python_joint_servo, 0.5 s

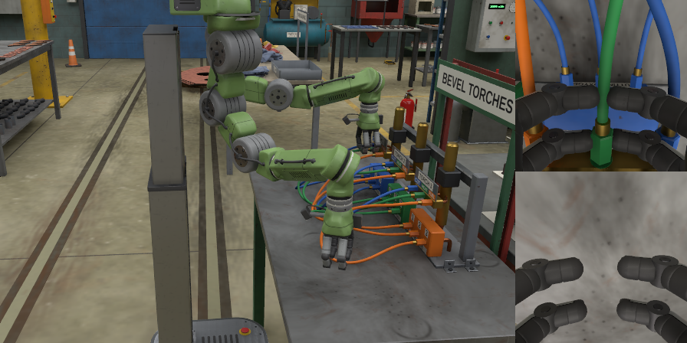R joints 57 -19 61 65 133 132 12, 298 -528 87, 4 -2 -100, 45 89 0, 23, tips 18 -19 131, 18 19 131, -18 19 131, -18 -19 131. L joints -14 7 61 39 48 -132 -30, 566 77 155, 4 0 -100, 3 100 0, 3, tips 18 10 129, 18 -8 130, -18 -12 128, -18 14 130. Torso joints 821. Base. Camera -39 -1585 738, 12 93 -36, 99 -13 1
right.servo_j([0.999, -0.331, 1.061, 1.127, 2.328, 2.297, 0.205])
right.gripper.move(0.023)
right.move_thumb(0.018, -0.019, 0.131)
right.move_index(0.018, 0.019, 0.131)
right.move_middle(-0.018, 0.019, 0.131)
right.move_ring(-0.018, -0.019, 0.131)
left.servo_j([-0.245, 0.116, 1.072, 0.678, 0.834, -2.301, -0.516])
left.gripper.move(0.003)
left.move_thumb(0.018, 0.010, 0.129)
left.move_index(0.018, -0.008, 0.130)
left.move_middle(-0.018, -0.012, 0.128)
left.move_ring(-0.018, 0.014, 0.130)
torso.move(0.821)
base.move(0.000, 0.000, 0.000)

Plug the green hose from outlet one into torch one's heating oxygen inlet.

right.servo_j([0.998, -0.330, 1.060, 1.126, 2.327, 2.297, 0.206])
right.move_index(0.018, 0.020, 0.131)
left.servo_j([-0.245, 0.115, 1.075, 0.677, 0.834, -2.300, -0.515])
left.gripper.move(0.000)
left.move_thumb(0.018, -0.004, 0.120)
left.move_index(0.018, 0.015, 0.113)
left.move_middle(-0.018, 0.009, 0.116)
left.move_ring(-0.018, -0.008, 0.115)
